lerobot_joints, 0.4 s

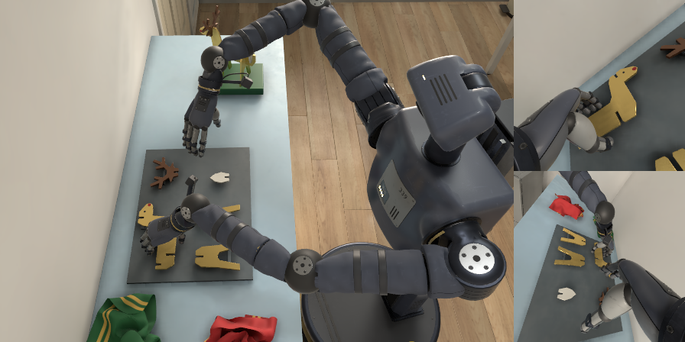R joints -31 112 26 99 133 -51 -45, 501 -359 182, -1 1 -100, 62 79 0, 96, tips 15 -12 123, 21 106 124, 4 106 125, -13 107 122, -28 104 102. L joints 77 -15 -86 38 49 -58 49, 675 -151 25, 0 0 -100, -98 22 0, 62, tips 15 -8 124, 21 -84 125, 4 -87 125, -12 -87 122, -28 -88 109. Torso joints 623. Base. Camera 571 470 1153, -14 -57 -81, -97 25 0
{"right_j1.pos": -31.2, "right_j2.pos": 111.6, "right_j3.pos": 25.5, "right_j4.pos": 99.3, "right_j5.pos": 133.4, "right_j6.pos": -51.2, "right_j7.pos": -45.0, "right_grip.pos": 100, "right_thumb_x.pos": 15.0, "right_thumb_y.pos": -12.1, "right_thumb_z.pos": 123.0, "right_index_x.pos": 21.1, "right_index_y.pos": 105.7, "right_index_z.pos": 124.2, "right_middle_x.pos": 4.0, "right_middle_y.pos": 106.3, "right_middle_z.pos": 125.3, "right_ring_x.pos": -12.5, "right_ring_y.pos": 106.7, "right_ring_z.pos": 121.6, "right_little_x.pos": -28.1, "right_little_y.pos": 104.4, "right_little_z.pos": 102.2, "left_j1.pos": 76.9, "left_j2.pos": -14.9, "left_j3.pos": -85.8, "left_j4.pos": 38.1, "left_j5.pos": 48.8, "left_j6.pos": -58.2, "left_j7.pos": 49.4, "left_grip.pos": 65, "left_thumb_x.pos": 15.3, "left_thumb_y.pos": -8.2, "left_thumb_z.pos": 124.2, "left_index_x.pos": 20.6, "left_index_y.pos": -84.3, "left_index_z.pos": 125.2, "left_middle_x.pos": 4.1, "left_middle_y.pos": -87.0, "left_middle_z.pos": 125.3, "left_ring_x.pos": -12.3, "left_ring_y.pos": -87.1, "left_ring_z.pos": 121.6, "left_little_x.pos": -27.7, "left_little_y.pos": -88.3, "left_little_z.pos": 109.0, "t1.pos": 623.3, "forward.pos": 0.0, "left.pos": 0.0, "turn_left.pos": 0.0}

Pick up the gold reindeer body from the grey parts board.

{"right_j1.pos": -31.2, "right_j2.pos": 111.6, "right_j3.pos": 25.5, "right_j4.pos": 99.3, "right_j5.pos": 133.4, "right_j6.pos": -51.2, "right_j7.pos": -45.0, "right_grip.pos": 100, "right_thumb_x.pos": 14.9, "right_thumb_y.pos": -12.0, "right_thumb_z.pos": 123.1, "right_index_x.pos": 21.1, "right_index_y.pos": 105.6, "right_index_z.pos": 124.3, "right_middle_x.pos": 3.9, "right_middle_y.pos": 106.3, "right_middle_z.pos": 125.3, "right_ring_x.pos": -12.6, "right_ring_y.pos": 106.7, "right_ring_z.pos": 121.6, "right_little_x.pos": -28.1, "right_little_y.pos": 104.3, "right_little_z.pos": 102.2, "left_j1.pos": 76.7, "left_j2.pos": -14.9, "left_j3.pos": -85.9, "left_j4.pos": 38.2, "left_j5.pos": 48.6, "left_j6.pos": -58.1, "left_j7.pos": 49.7, "left_grip.pos": 51, "left_thumb_x.pos": 15.3, "left_thumb_y.pos": -14.8, "left_thumb_z.pos": 124.2, "left_index_x.pos": 20.6, "left_index_y.pos": -76.6, "left_index_z.pos": 125.2, "left_middle_x.pos": 4.1, "left_middle_y.pos": -79.1, "left_middle_z.pos": 125.3, "left_ring_x.pos": -12.3, "left_ring_y.pos": -79.1, "left_ring_z.pos": 121.6, "left_little_x.pos": -27.6, "left_little_y.pos": -78.4, "left_little_z.pos": 109.1, "t1.pos": 623.3, "forward.pos": 0.0, "left.pos": 0.0, "turn_left.pos": 0.0}
